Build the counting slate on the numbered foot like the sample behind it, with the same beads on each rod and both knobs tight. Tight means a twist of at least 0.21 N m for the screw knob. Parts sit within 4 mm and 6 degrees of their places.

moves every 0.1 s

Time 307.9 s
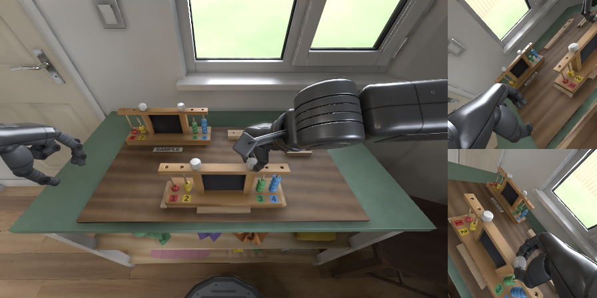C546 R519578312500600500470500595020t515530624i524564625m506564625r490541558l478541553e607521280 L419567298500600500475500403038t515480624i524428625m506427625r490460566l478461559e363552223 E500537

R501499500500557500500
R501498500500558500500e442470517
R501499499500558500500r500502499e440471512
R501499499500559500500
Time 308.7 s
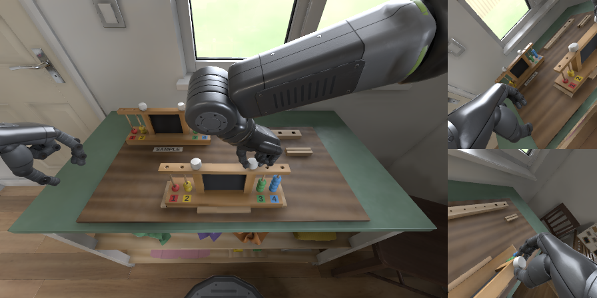C546 R519578312500600500595500530020t515529624i524564625m506564625r490543556l478541551e568503287 L419567298500600500475500403038t515480624i524428625m506427625r490460566l478461559e364552224 E500537

R501499499500540500500
R501498499e485494496
R501498499500504500500
hold
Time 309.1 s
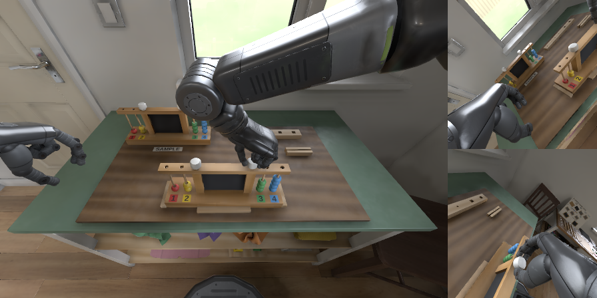C546 R519578312500600500600500504020t515529624i524563625m506564625r490543556l478541551e561501286 L419567298500600500475500403038t515480624i524428625m506427625r490460566l478461559e364552224 E500537

hold
R501499499500499500500t501509498i499495499m500496499
R501499498500498500500t500502500i500499500m500499500
Rt500499500i500501500m500501500
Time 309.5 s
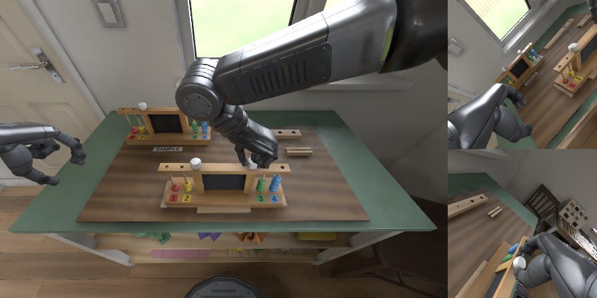C546 R519578312500600500600500506021t515528624i524564626m506564625r490543556l478541551e561501286 L419567298500600500475500403038t515480624i524428625m506427625r490460566l478461559e364552224 E500537

R501499499500498501500t500499500i500501500m500501500
R501499499500497501500t500498500i500502500m500502500
R501499499500494500500t500498500i500502500m500503500
R501499499500477500500t500494500i500507500m500506500r500498502l500499501
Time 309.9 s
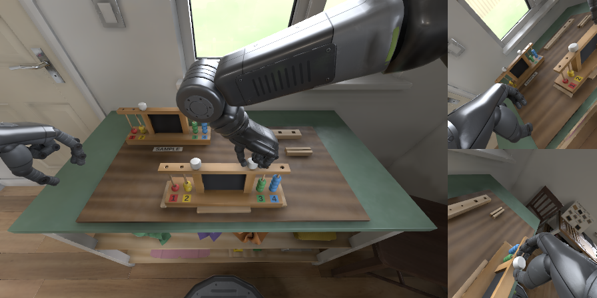C546 R519578312500600500599500513026t515526624i524567626m506567625r490543556l478541551e561501286 L419567298500600500475500403038t515480624i524428625m506427625r490460566l478461559e364552224 E500537

R501499499500458500500t500496500r500499504l500499503
R502499499500446500500i499504500r500498507l501497504e531495491
R502499499501443500500m501502500l501499506
R501499499501442501500l501500504
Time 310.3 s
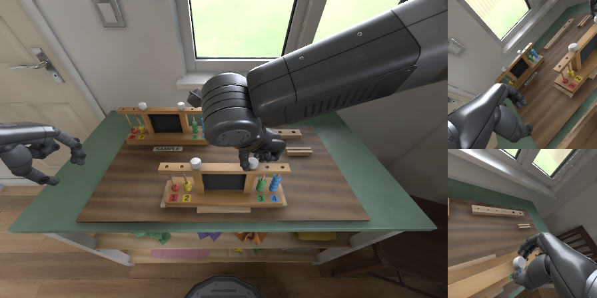C546 R519578312500600500566500575035t515522624i524572626m506572626r490541563l479539556e572499283 L419567298500600500475500403038t515480624i524428625m506427625r490460566l478461559e364552224 E500537

R501499499500443500500r500500502l501500503e552509490
R501499499500443500500r500500502l500500502
R501499499500443500500
R501499499500444500500r500500502e557529486
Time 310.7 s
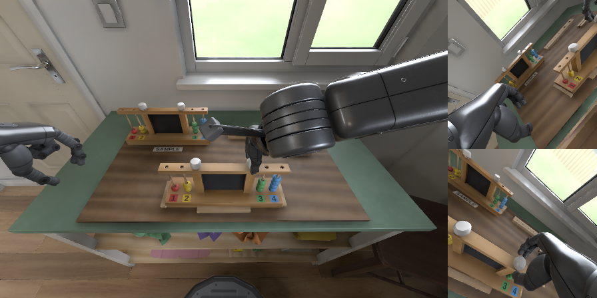C546 R519578312500600499494501600035t515522624i523572626m507572626r490541565l479539559e594506280 L419567298500600500475500403038t515480624i524428625m506427625r490460566l478461559e364552224 E500537

R502499500500445500500l500500501
R502499500500448501500
R501500500500452501500
R501499501500454501500e522527495
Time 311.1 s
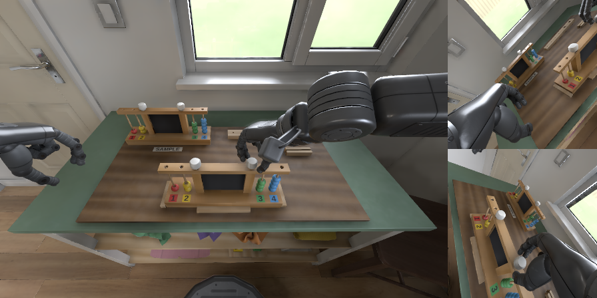C546 R519578312501600500437500578035t515522624i523572626m507572626r490541566l478539560e610519275 L419567298500600500475500403038t515480624i524428625m506427625r490460566l478461559e363552223 E500537

R501499501500455500500e514530503
R501499501500455500500e508542513
R501500500500452500500e500553522
R502501500500448500500
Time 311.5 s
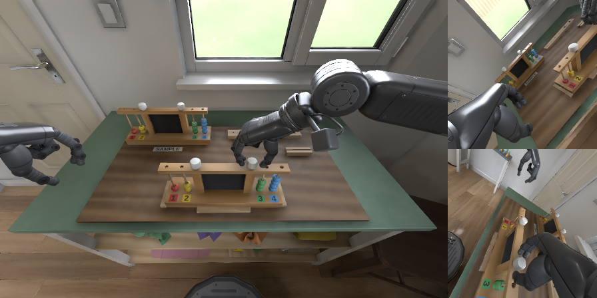C546 R519578312501600500404501527035t515522624i523572626m507572626r490541566l478539560e614534279 L419567298500600500475500403038t515480624i524428625m506427625r490460566l478461559e363552224 E500537

R501500500500445501500
R500499499500443501500
R500499499500442500500e464512530
R500499499500443500500
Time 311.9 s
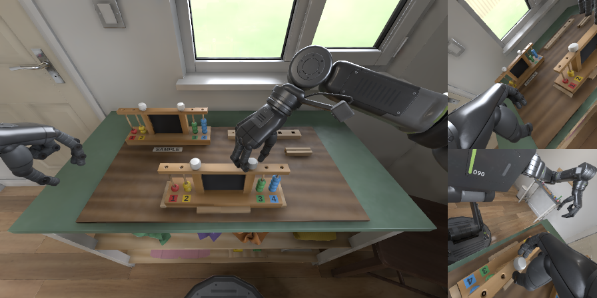C546 R519578312500600500416500445035t515522624i523572626m507572626r490541566l478539560e604544290 L419567298500600500475500403038t515480624i524428625m506427625r490460566l478461559e363552223 E500537

R500499499500458500500
R501500499500478500500
hold
R502499499
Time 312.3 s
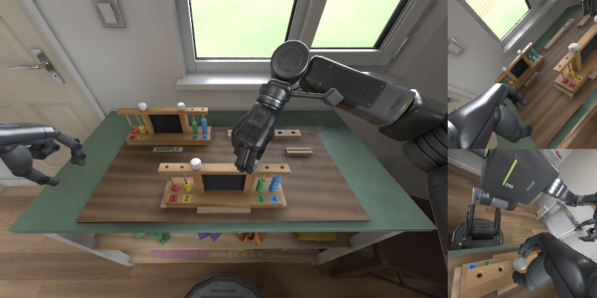C546 R519578312500600499436499423035t515522624i523572626m507572626r490541566l478539560e596545295 L419567298500600500475500403038t515480624i524428625m506427625r490460566l478461559e364552223 E500537

hold
R500499500501501500500t500504500i500495500m500496500
Rt500505500i500494500m500494500
R501499499500502500500t500505500i500494500
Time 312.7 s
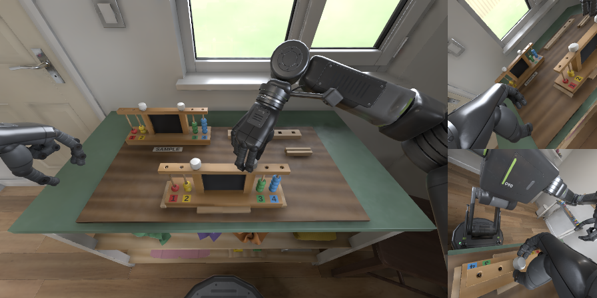C546 R519578313500600500435500424029t515525624i523568626m507569626r490541566l478539560e596545295 L419567298500600500475500403038t515480624i524428625m506427625r490460566l478461559e363552223 E500537

R502499499500502500500t500505500i500493500m500494500
R502499499500502500500t500504500i500493500m500494500
R501499499500502500500t500501500i500497500m500499500
R501500499500509500500t501507498i499495498m500497498r500500499l501500499
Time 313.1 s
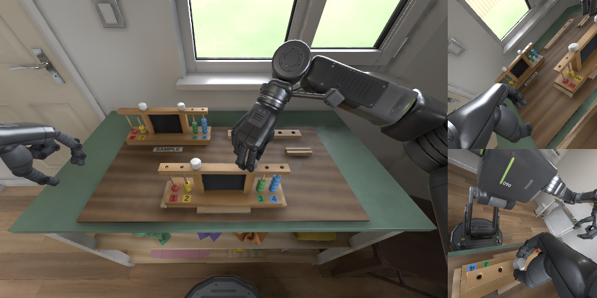C546 R519578312500600500432500426023t514526625i524564627m507565626r490541566l478539560e597545295 L419567298500600500475500403038t515480624i524428625m506427625r490460566l478461559e364552223 E500537

R502500499501528500500t502514496i499493497m499494497r500500497l501500497e522494486
R502500499501546500500t502518494i499491496m499492496
R502499499501555500500t503517495r500500497
R501499499500556501500t503517495i498489497m500491497r500500497l500500498e532485471
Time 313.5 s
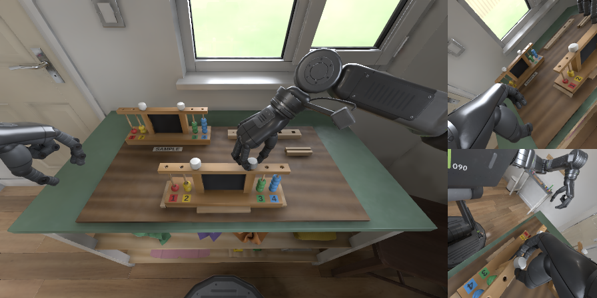C546 R519578312501600500402501478020t513529624i525564625m506565625r490541562l479539557e607543287 L419567298500600500475500403038t515480624i524428625m506427625r490460566l478461559e363552223 E500537

R501498499500555501500l501500498
R501498499500552501500r500500497l501501498e517471476
R501499499500549501500t504516496r499500497l500501498
R501499499501547500500
